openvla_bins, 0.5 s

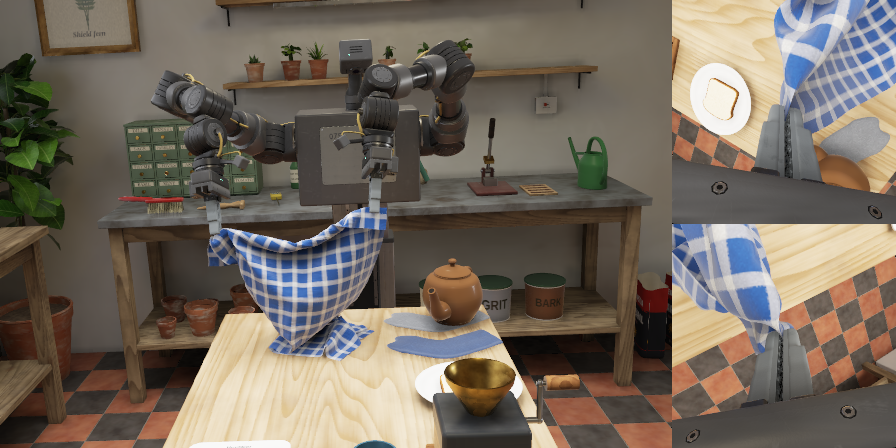R -261 12 1512, 13 98 -16, -20 -13 -97, 2. L 81 -34 1494, -6 99 -15, -12 15 98, 2. Camera 1501, -5 -97 -24

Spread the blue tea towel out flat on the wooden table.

127 114 122 118 126 132 0 128 114 122 118 129 128 0
